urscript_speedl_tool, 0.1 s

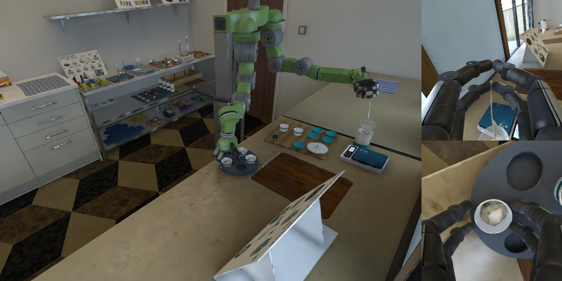R 43 719 939, -4 100 8, 89 0 46, 53, tips 19 -34 146, 18 34 146, -18 34 146, -18 -35 147. L 727 465 1094, -26 -3 -96, -93 26 25, 0, tips 18 7 146, 18 -6 145, -18 -7 146, -18 7 146. Base. Camera 759, -2 54 84, 100 5 0

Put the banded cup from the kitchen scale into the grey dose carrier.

speedl(in_tool([0.004, -0.001, -0.038, 0.00, 0.00, 0.00]), a=5) # right
rq_move(147) # right
set_thumb([0.000, 0.000, 0.000]) # right
set_index([0.000, 0.000, 0.000]) # right
set_middle([0.000, 0.000, 0.000]) # right
set_ring([0.000, 0.000, 0.000]) # right
speedl(in_tool([0.000, 0.000, 0.000, 0.00, 0.00, 0.00]), a=5) # left
rq_move(255) # left
set_thumb([0.000, 0.000, 0.000]) # left
set_index([0.000, 0.000, 0.000]) # left
set_middle([0.000, 0.000, 0.000]) # left
set_ring([0.000, 0.000, 0.000]) # left
set_base([0.000, 0.000, 0.00])
